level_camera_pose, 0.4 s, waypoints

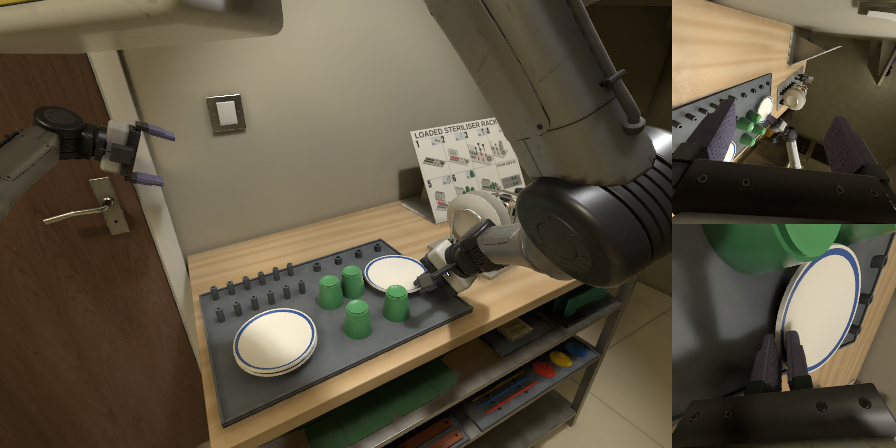R 168 443 578, -49 76 43, -58 -65 50, 10. L -388 165 694, 76 45 48, 44 -89 14, 94. Base. Camera 474, -3 45 89, 100 6 0
R542611394451576543442435550010 L403541423576545548544411514094 B500500500

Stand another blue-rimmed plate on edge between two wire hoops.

R543606394452577542442436551000
